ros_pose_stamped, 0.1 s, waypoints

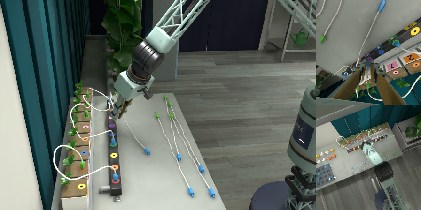R 976 -61 920, 32 -36 -88, 75 67 0, 15. Base. Camera 1007 1041 1583, -16 -86 -49, -99 16 4
pose: {position: {x: 0.9760, y: -0.0614, z: 0.9199}, orientation: {x: 0.396, y: 0.884, z: -0.099, w: 0.226}}
gripper: {position: 0.0146}
base: {forward: 0.0000, left: 0.0000, turn_left: 0.000}

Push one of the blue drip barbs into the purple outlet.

pose: {position: {x: 0.9852, y: -0.0635, z: 0.9094}, orientation: {x: 0.393, y: 0.881, z: -0.104, w: 0.241}}
gripper: {position: 0.0000}
base: {forward: 0.0001, left: 0.0000, turn_left: 0.000}
